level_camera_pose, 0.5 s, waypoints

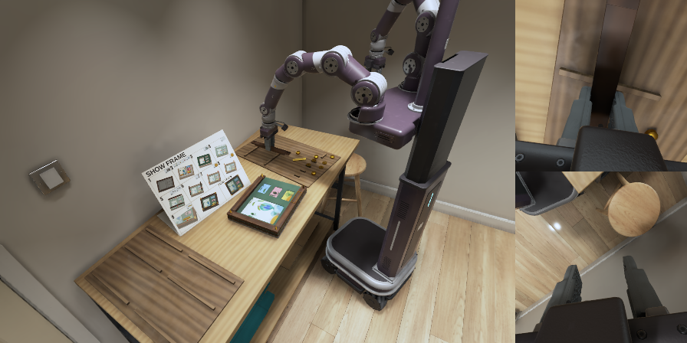R 561 553 1470, -1 100 0, -49 -1 87, 50. L -6 779 1249, -2 100 1, 60 0 80, 24. Base. Camera 870, -6 60 80, 100 9 0
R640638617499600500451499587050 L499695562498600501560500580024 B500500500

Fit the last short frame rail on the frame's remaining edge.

R640638618 L514695550500600501549500587016 B499501500
